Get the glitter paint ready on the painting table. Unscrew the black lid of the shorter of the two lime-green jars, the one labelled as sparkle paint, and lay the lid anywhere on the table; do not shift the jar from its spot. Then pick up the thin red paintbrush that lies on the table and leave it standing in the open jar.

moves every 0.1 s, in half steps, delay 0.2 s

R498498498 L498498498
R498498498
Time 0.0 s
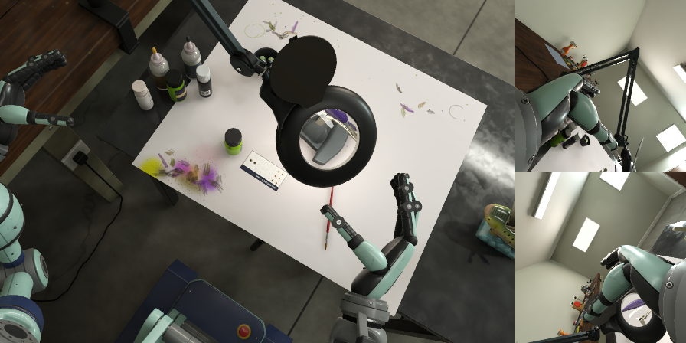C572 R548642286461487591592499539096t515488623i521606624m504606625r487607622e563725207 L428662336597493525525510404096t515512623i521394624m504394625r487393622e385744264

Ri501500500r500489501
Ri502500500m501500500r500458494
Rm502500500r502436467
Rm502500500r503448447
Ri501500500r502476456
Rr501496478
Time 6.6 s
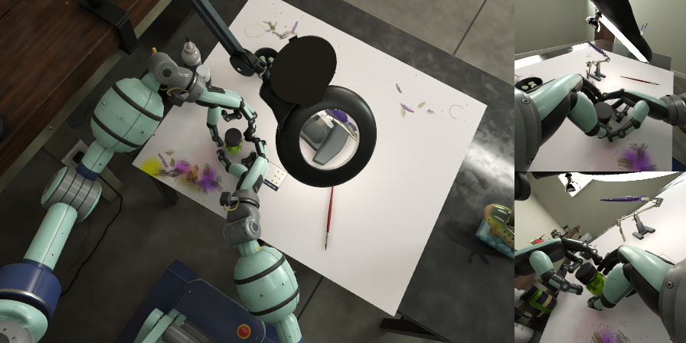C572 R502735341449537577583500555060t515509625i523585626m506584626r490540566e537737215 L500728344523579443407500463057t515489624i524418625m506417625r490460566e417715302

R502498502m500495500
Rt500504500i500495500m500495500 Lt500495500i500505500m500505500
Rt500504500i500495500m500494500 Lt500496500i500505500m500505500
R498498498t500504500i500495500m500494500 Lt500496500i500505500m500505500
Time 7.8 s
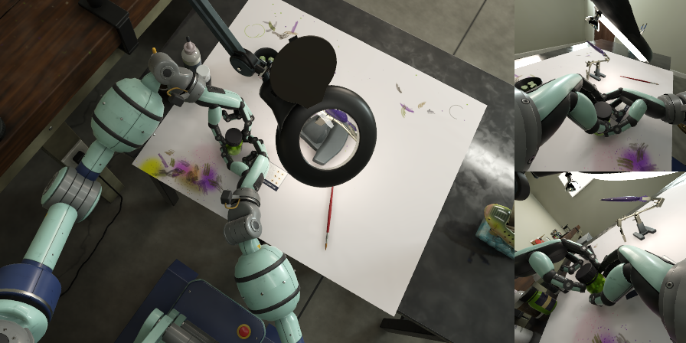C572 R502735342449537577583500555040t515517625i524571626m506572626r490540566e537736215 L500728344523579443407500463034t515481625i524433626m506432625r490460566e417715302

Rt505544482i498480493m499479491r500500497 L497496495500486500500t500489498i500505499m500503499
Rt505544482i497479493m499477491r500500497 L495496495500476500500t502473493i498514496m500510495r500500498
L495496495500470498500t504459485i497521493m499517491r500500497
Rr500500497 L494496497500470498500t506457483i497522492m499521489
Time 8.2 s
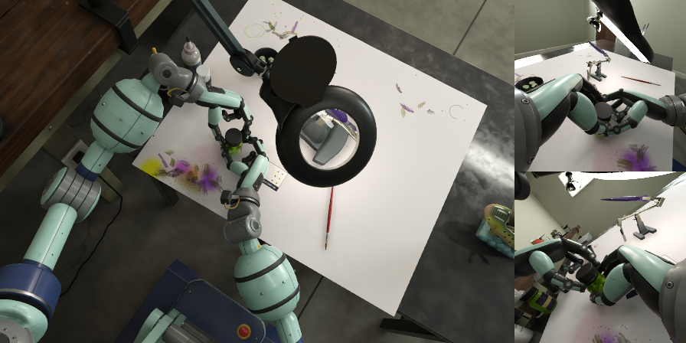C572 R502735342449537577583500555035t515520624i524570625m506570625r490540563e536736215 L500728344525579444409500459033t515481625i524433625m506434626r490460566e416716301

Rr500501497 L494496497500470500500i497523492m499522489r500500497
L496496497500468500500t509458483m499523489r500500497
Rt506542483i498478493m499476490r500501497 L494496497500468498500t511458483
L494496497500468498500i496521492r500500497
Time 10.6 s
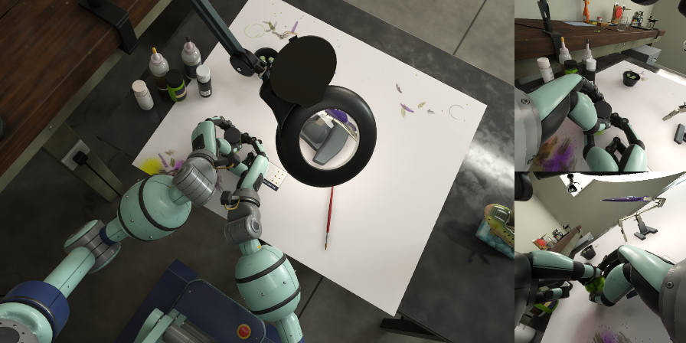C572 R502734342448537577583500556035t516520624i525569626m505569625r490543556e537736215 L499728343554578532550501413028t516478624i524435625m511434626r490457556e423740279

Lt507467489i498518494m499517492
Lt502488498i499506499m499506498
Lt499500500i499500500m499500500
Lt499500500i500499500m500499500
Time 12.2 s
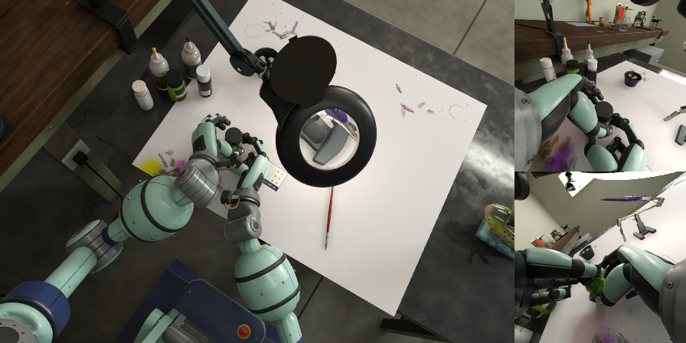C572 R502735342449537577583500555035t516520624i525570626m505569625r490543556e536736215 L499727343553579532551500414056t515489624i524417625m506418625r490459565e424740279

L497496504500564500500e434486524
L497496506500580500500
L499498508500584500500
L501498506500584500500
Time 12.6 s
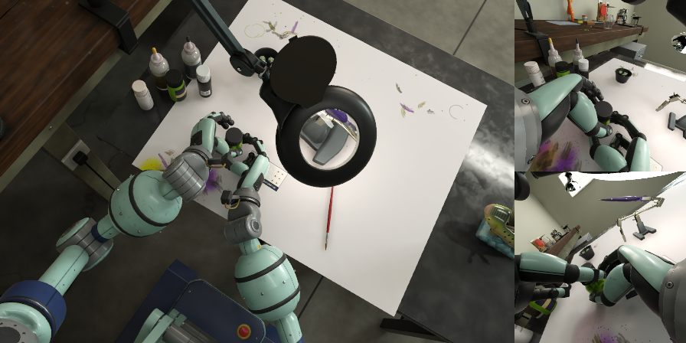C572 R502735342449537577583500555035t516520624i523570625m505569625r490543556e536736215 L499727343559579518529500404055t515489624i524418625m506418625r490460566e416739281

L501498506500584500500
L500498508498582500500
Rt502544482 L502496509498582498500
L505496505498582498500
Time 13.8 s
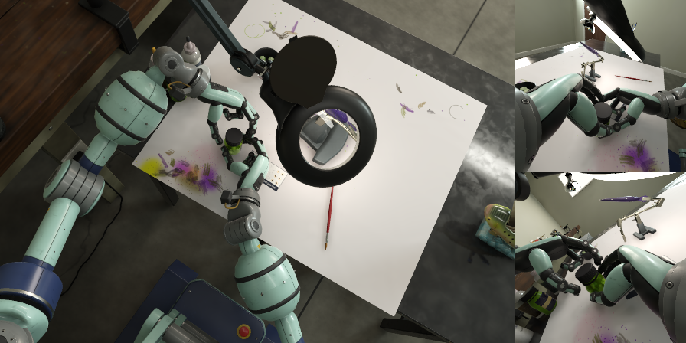C572 R502735342449537577583500555035t515520624i522570625m505569625r490543556e536736215 L500727344517579441404500473055t515489624i523418625m506418625r490460566e419711304

Lm500500501
Lt500497500i500502500m500502500
Lt500495500i500505500m500505500
Lt500495500m500505500
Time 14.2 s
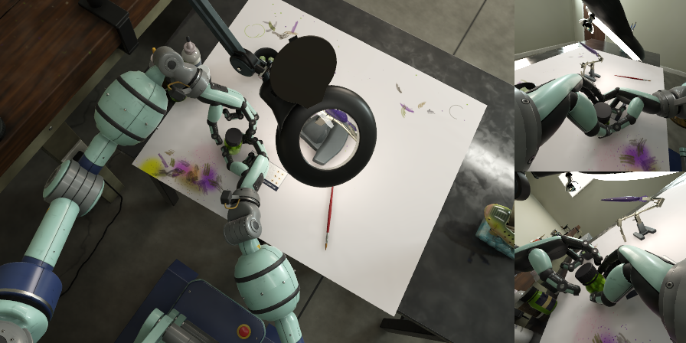C572 R502735342449537577583500555035t515520624i522570625m505569625r490543556e537736215 L500727344517579441404500473055t515489624i523418625m506418625r490460566e419711304

Lt500495500i500505500m500505500
Rt502543482i499479493 Lt500496500i500505500m500505500
Lt500496500m500505500
Lt500496500i500504500m500505500
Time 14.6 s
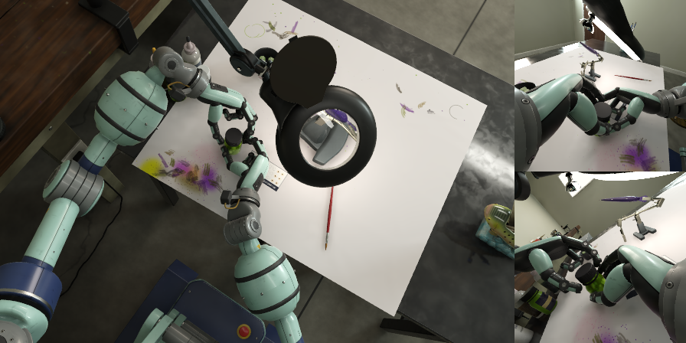C572 R502735342449537577583500555035t515520624i522570625m505569625r490543556e537736215 L500727344517579441404500473045t515484624i523423625m506423625r490460566e419711304

Lt500496500i500504500m500505500
Lt500501500i500504500m500505500
Li500504500m500505500
Li500504500m501500500
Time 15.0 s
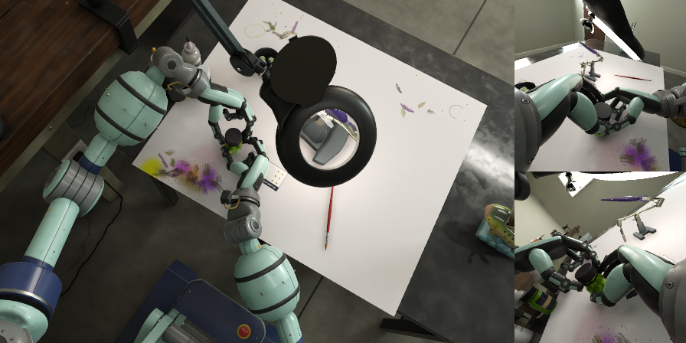C572 R502735342449537577583500555035t514520624i524570625m505569625r490543556e537736215 L500727344517579441404500473036t515480625i523428625m506429625r490460566e419711304

Li500504500m500499500
Li500504500
Lt500495500i500501500m500502500
Lt501480496i499507498m500510497r500499498
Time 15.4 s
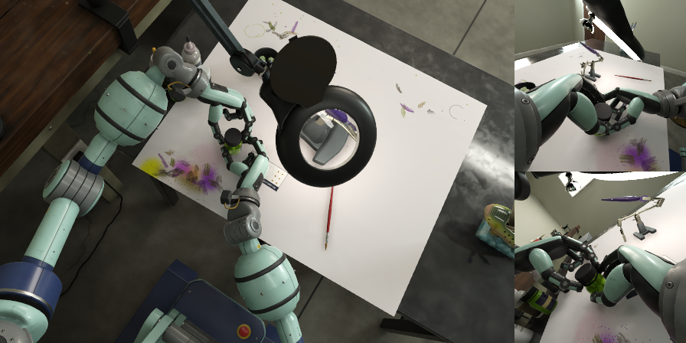C572 R502735342449537577583500555035t514520624i524569625m505569625r490543556e537736215 L500727344517579441404500473035t515482624i524433625m507431625r490460566e419711304

Lt502474494i499510497m499512496r500500497
L498498498500492500500t502477494i499511497m499511496
L496498497500470500500t502474492i498513496m499512495r500500497
Rt504543483 L493498497500448498500t502471491i498514495m500514494r500500497
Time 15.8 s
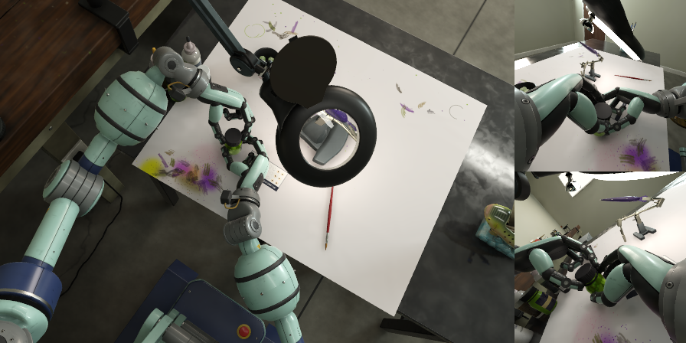C572 R502735342449537577583500555035t514520624i524569625m505569625r490543556e537736215 L500727343517579441404500473031t515479624i524434625m506433625r490459564e419711304

L491496494500438498500t503470490i498515495
L491496494500438498500t503468489i498516494m500515493r500500497e461542470
L493496495500440498500t504465487i497518494m499517492
L493496495500438498500t505461484i497520492m499519491r500499497
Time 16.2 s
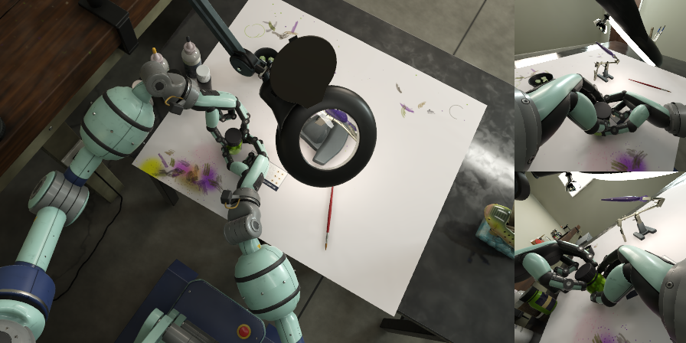C572 R502735342449537577583500555035t514520624i524569625m505569625r490543556e537736215 L500727343534579449417500444029t515478624i524434625m506434625r490460560e408719299

L493496493500438500500
L494496491500438500500t506461484
L496496491500438500500r500499499
L495496493500438500500
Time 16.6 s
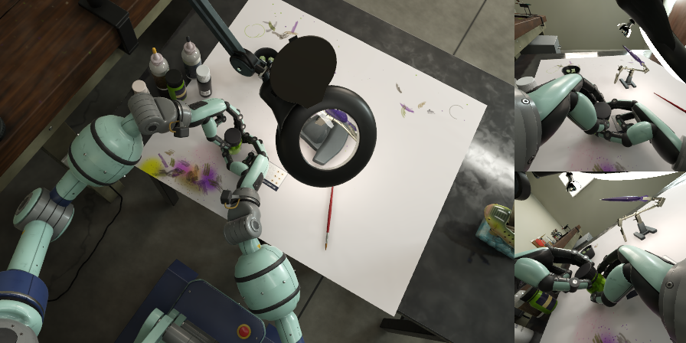C572 R502734342448537577583500556035t514520624i524569625m505569625r490543556e537736215 L499727343553579470450500413028t514477624i525434625m506433625r490459557e400726293

L495496493500436498500t508461484m499521490r500499499
Rt507543483i497479493 L495496493500436498500
L498496491500438500500
L500494492500438502500
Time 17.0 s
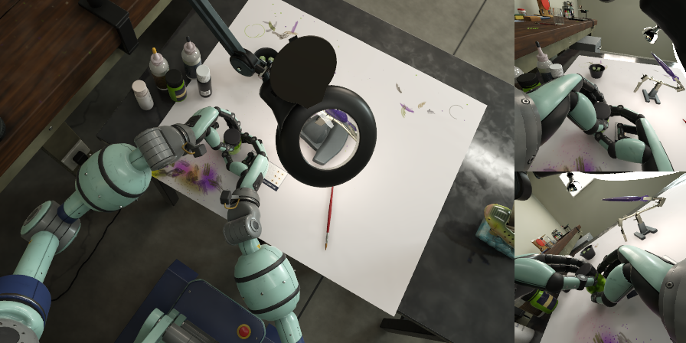C572 R502734342448537577583500556035t513520624i524569625m505570625r490543556e537736215 L499727343562579496494500400028t512477624i525435625m507433626r490458556e403733287

L500494492502438502500
L500494492502444500500t510461484i495520493r500499500
L497494493502466500500
hold
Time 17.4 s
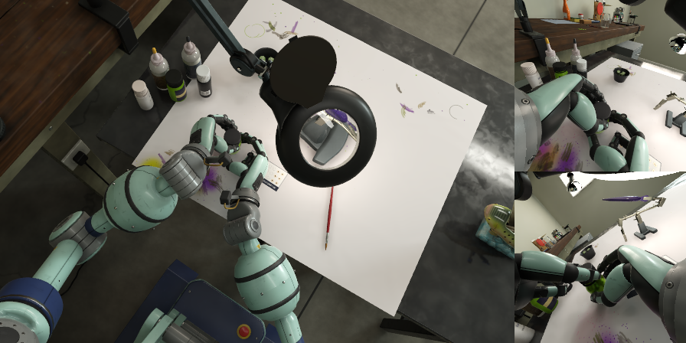C572 R502734342448537577583500556035t514520624i524569625m505569625r490543556e537736215 L499727343557579523538500408028t512477624i525435625m508433626r490458556e417738283

hold
L496496497
Lt506473492i499514496m498514494
Lt501493499i500504499m500503499
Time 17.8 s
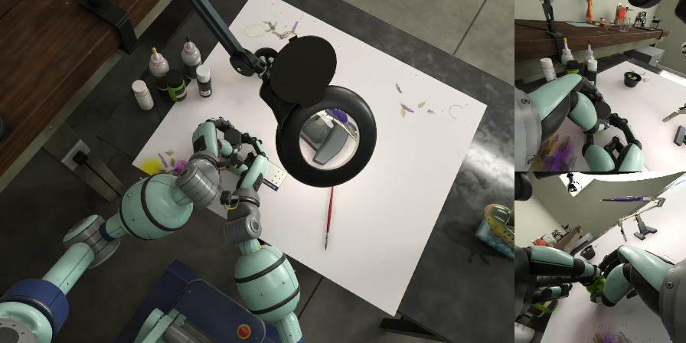C572 R502734342448537577583500556035t514520624i524569625m505569625r490543556e537736215 L499727342553578532552500414029t514477624i523433625m507433626r490457556e423738282

Lt500501500i500499500m501500500
Lm501499500
Li499499500m500499500
Lt500500499
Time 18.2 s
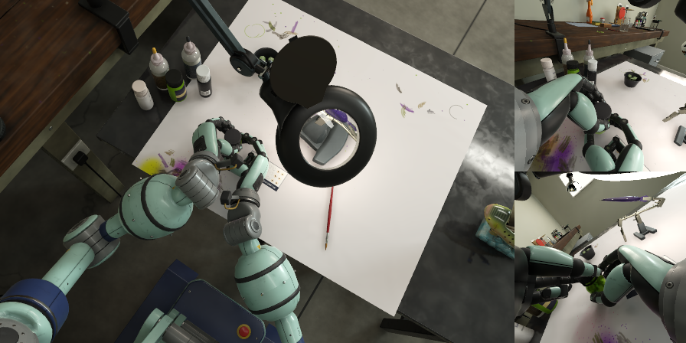C572 R502734342448537577583500556035t514520624i524569625m505569625r490543556e537736215 L499727342553578532552500414032t514479624i524432625m507432626r490457556e423738282

Lt500503499i499497499m500497499
Lt501506500i500492500m500493499r500502504
Rt506544483i497478493 Lt501508500i500487500m499489498r500501505
Lt501508500i501487500m499490499r500501505
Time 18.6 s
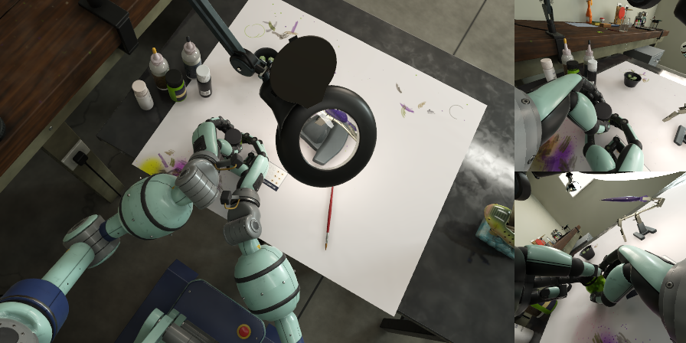C572 R502735342449537577583500556035t515520624i524569625m505569625r490543556e537736215 L499727342553579532551500414036t514480624i523430625m507429626r490457556e423738282

Lt500504501i500494500m499494500r500501505
Li500499500r500501505
R498498498 L498500500500510500500r500501504
L497500504500540500500
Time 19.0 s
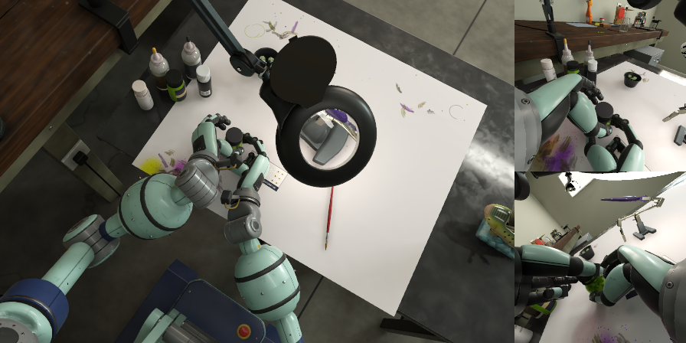C572 R502735342449537577583500555035t516520624i524570625m505569625r490543556e537736215 L499726342553579532551500414056t515489624i523416625m506418625r490458562e422738282

L497500506500570500500
L497500507500582500500e420472528
L499498508498584500500
L500498508498584500500
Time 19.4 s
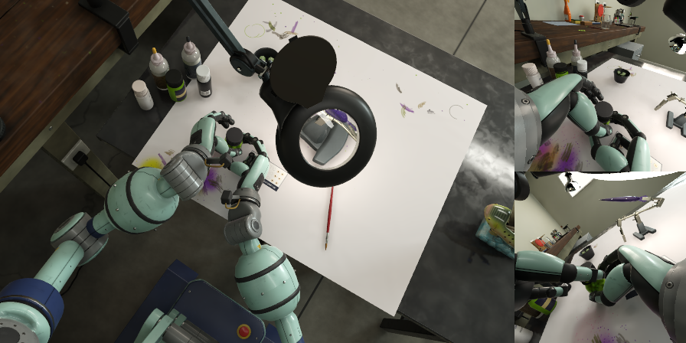C572 R502735342449537577583500555035t517520624i524570625m505569625r490543556e537736215 L499727343559579516526501404056t515489625i523418625m506418625r490459566e414737283

L501498506500582498500
Rt503543483i497477492m501479491 L500496508500582498500
L503496507500582498500
L505496507498584498500
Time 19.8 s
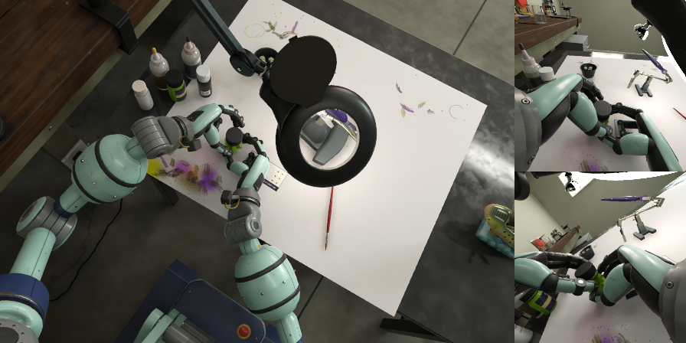C572 R502735342449537577583500555035t517520624i523570625m505569625r490543556e537736215 L499727343557580479466500406056t515489625i523418625m506418625r490459566e400729290

L507498503498582500500
L508496501500578498500
L506496499500570498500
L503494496500544498500
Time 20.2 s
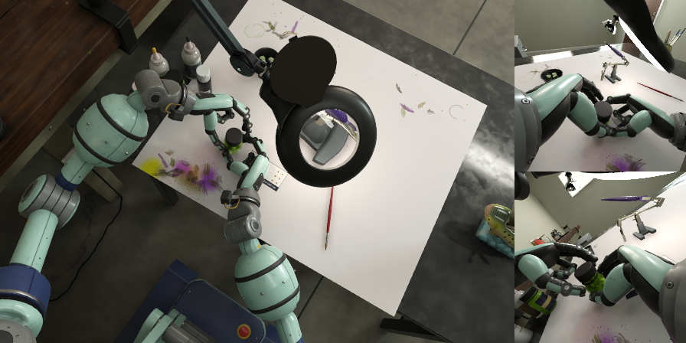C572 R502735342449537577583500555035t516520624i523570625m508569625r490543556e537736215 L500727344535579449418499442056t515489625i523418625m506418625r490459566e407718300

L499496494502516500500
hold
hold
L498500498500500500500m500501500
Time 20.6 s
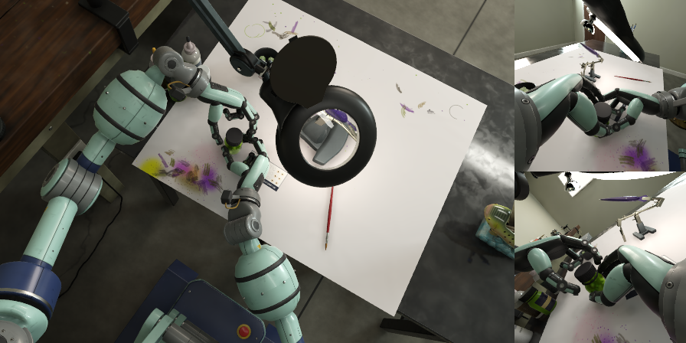C572 R502735342449537577583500555035t516520624i523570625m508569625r490543556e536736215 L500727343517579441404500473056t515489625i523418625m506418625r490459566e418710304

hold
Lt500498500i500503500m500503500
Lt500496500i500505500m500505500
Lm500505500
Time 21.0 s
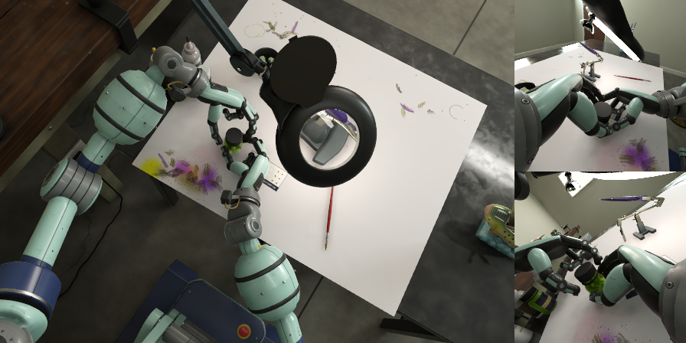C572 R502735342449537577583500555035t516520624i523570625m508569625r490543556e536736215 L500727344517579441404500473056t515489625i523418625m506418625r490459566e418710304

Lt500496500i500505500m500505500
Lt500496500i500505500m500505500
Lt500496500i500505500m500505500
Lt500495500i500505500m500505500
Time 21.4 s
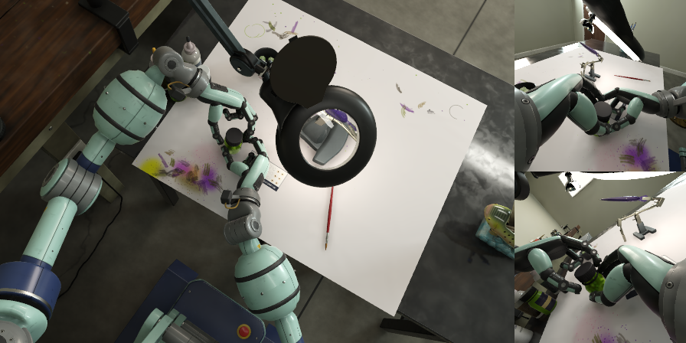C572 R502735342449537577583500555035t516520624i523570625m508569625r490543556e537736215 L500727344517579441404500473047t515485625i523423625m506423625r490459566e418710304

Lt500495500i500504500m500505500
Lt500495500i500505500m500505500
Lt500494499i500505500m500505500
Lt500499499i500502500m500501500
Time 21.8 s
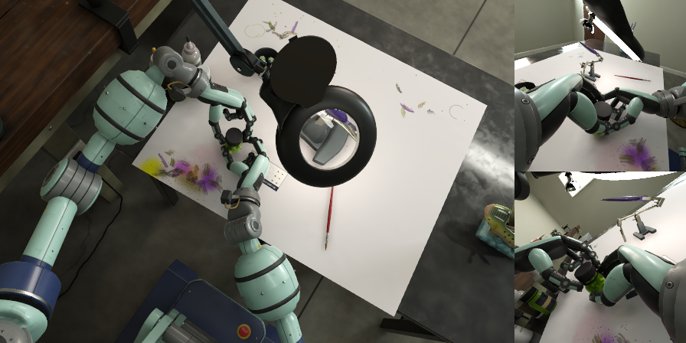C572 R502735342449537577583500555035t516520624i523570625m508569625r490543556e537736215 L500727344517579441404500473036t515480625i523429625m506429625r490459566e418710304

Lt501484496i500506498m500506497r500500499
Lt503468490i499514496m500514494r500500497
Lt505456481i498520493m499520491
L498496498500488500500i497520493r500500497
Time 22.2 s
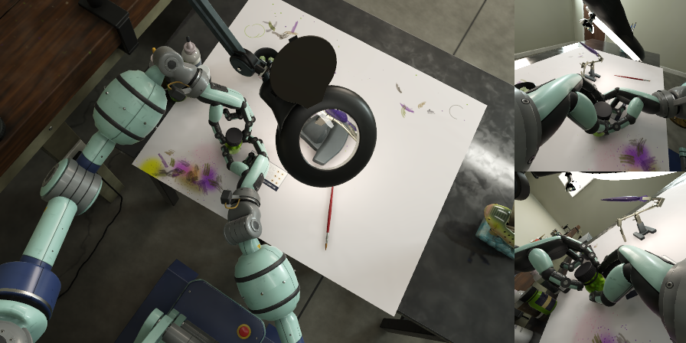C572 R502735342449537577583500555035t516520624i523570625m508569625r490543556e537736215 L500727344517579441404500473032t515479624i524431625m506431625r490459565e418710304

L494496497500464500500i497521493m499520492r500500497
L493496497500446498500m500520491
L491496496500438498500t505459482r500500497
L491496494500438498500e458538472
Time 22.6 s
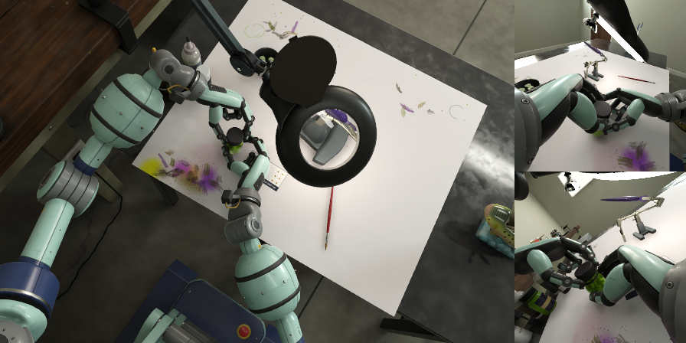C572 R503735342449537577583500555035t516520624i523570625m508569625r490543556e537736215 L500727343523579443408499462028t515475624i524432625m506432625r490459562e414713303

L493496495500436498500t506459482m498521490r500499497e469536472
Rt503543483i498478493 L493496495500438500500e478530474
L493496495502438500500t509459482m497522490r500499498
L493496495502436500500
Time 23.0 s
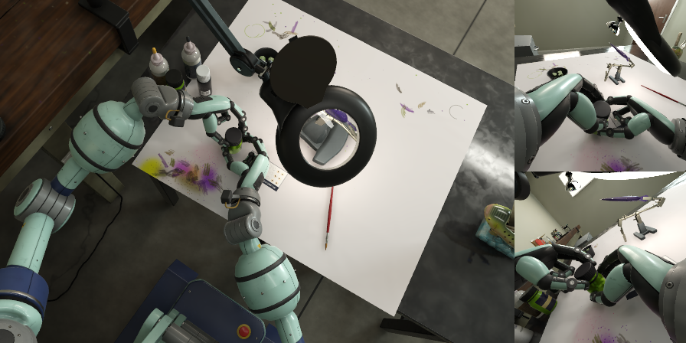C572 R502735342448537577583500556035t515520624i523570625m508570625r490543556e537736215 L499727343546579459433500425028t512475624i525432625m508431626r490459559e401722296

L495498495500436500500t513460482m498523489r500499499
L497496493500436500500
Rt506543483m497477490 L497496493500438500500
L496494491500438500500
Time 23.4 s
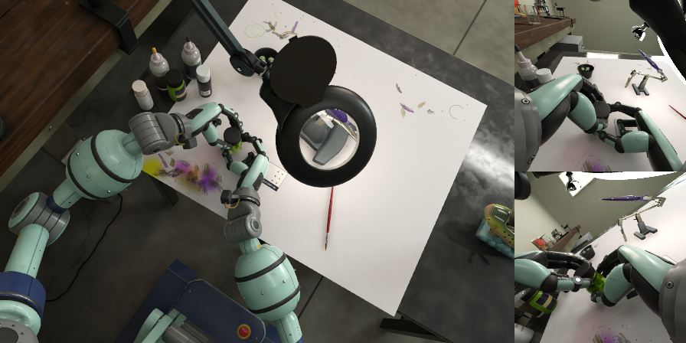C572 R502735342448537577583500556035t514520624i524570625m508570626r490543556e537736215 L499727343559579483473500404028t511475624i525433625m506431626r490458557e398728290

L496494491500436500500
L500494492502436500500t511459482i496521493
L500494492502438502500
Rt507543483 L500494492500450502500
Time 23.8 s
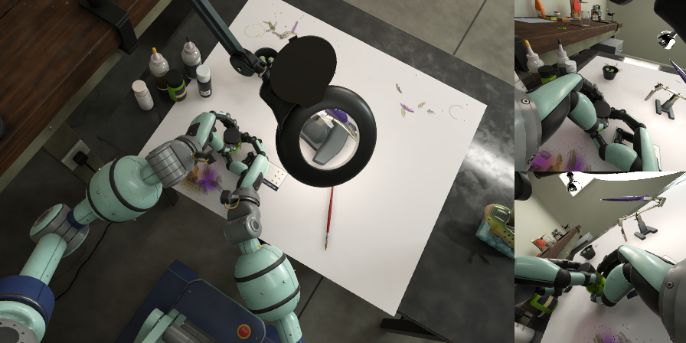C572 R502734342448537577583500556035t514520624i524570625m506570625r490543556e537736215 L499727343561578511519499402028t513475624i525432625m508432626r490457556e408735286

L497494493500472500500
L497496495
hold
L496498497500500502500
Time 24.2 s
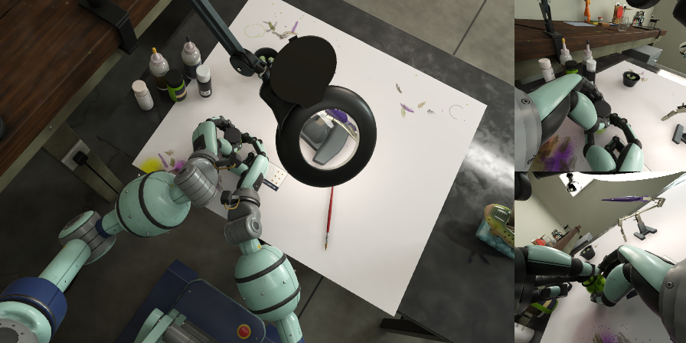C572 R502734342448537577583500556035t514520624i524569625m506570625r490543556e537736215 L499726342554578532551500414028t516475624i524432625m508433626r490457556e421737283

hold
Rt508543483 L498494498
L496486497
L496476497
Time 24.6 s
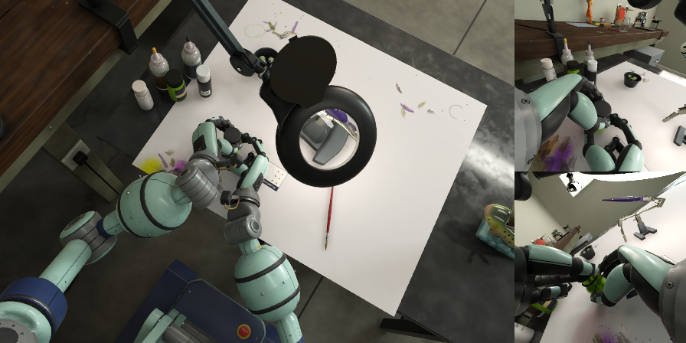C572 R502734342448537577583500556035t514520624i524569625m506570625r490543556e537736215 L499727342553578532552500414028t517475624i524432625m508433626r490457556e421737283

L496464497
L498464498
L496476497t505460482i497523491m498519490
Rt502547481i497476492m499477490 L498494498i496529489m499504498
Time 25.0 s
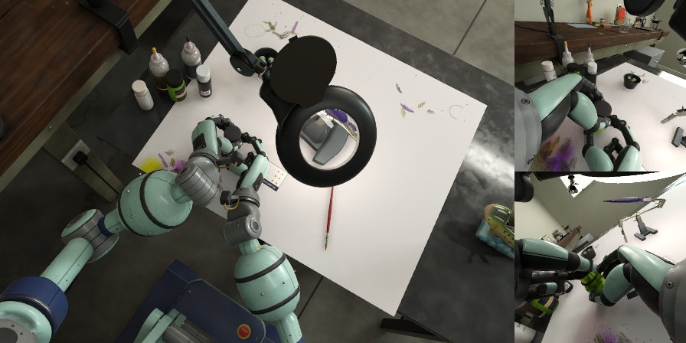C572 R502734342448537577583499556035t517519624i524569625m506569625r490543556e537736215 L499723343553579532552500414027t518475624i524431625m508435625r490457556e423735285

Li496531489m500497503
Li495532488m500495504
Lm500499501
Rt503545483i497477493m500478491 L490498500500504500500t508466484m500503498e490494508
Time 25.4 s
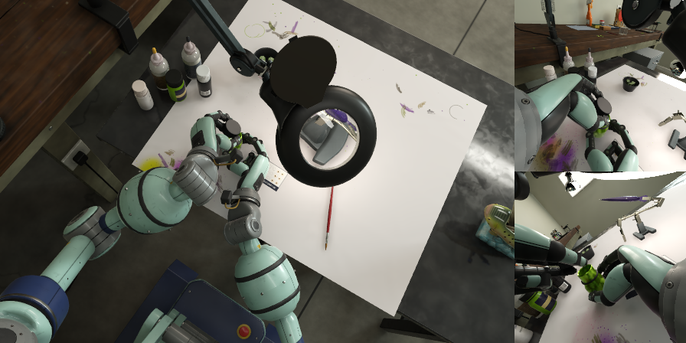C572 R502735342449537577583500555034t517520624i524570625m506568625r490543556e537736215 L499720342553579532552500414018t517470623i525427626m506447619r490457556e424734286

Rt501528493i499490498m500491497r500499502 L461496513504512501500
Rt499501500i500509500m501511500r500499505 L432500524508518501500t507466484m500502500
Rt498484500i500520500m500521500r500498509 L424512526510524502500
Rt498481499i500521499m500522499r500498508 L429528523512528500500t505466484m500499501
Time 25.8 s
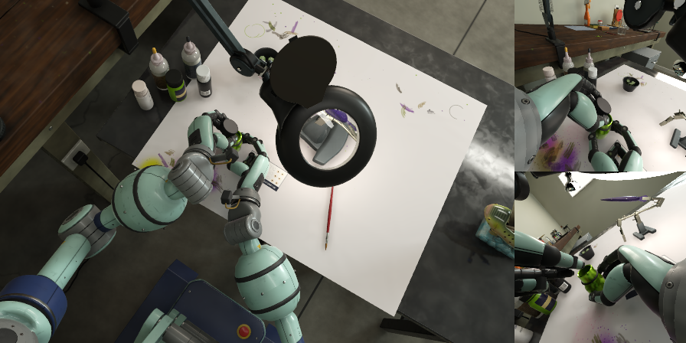C572 R502735342449537577583500555035t517519625i524570626m506569625r490542556e537736215 L495720344554579531548501412019t517469623i521426626m505445620r490457556e419734287

Rt499481499r500499505 L435544520514530501500e387500473
Rt500493499i500505499m500505500 L446554516512526500500e402494471
Rt500499500i500499500 L463556511508518500500
L479550504506512501500
